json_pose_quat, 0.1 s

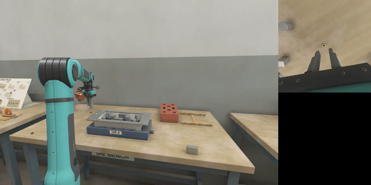R 660 289 73, 0 -1 -100, -20 -98 1, 26. Camera -264 -402 408, 94 27 -21, 28 -96 -1
{"arm": {"position": [0.660, 0.289, 0.073], "rotation": [0.003, 0.995, -0.102, -0.002], "gripper": 0.026}}

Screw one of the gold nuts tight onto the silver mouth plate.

{"arm": {"position": [0.661, 0.292, 0.059], "rotation": [-0.001, 0.995, -0.096, -0.001]}}
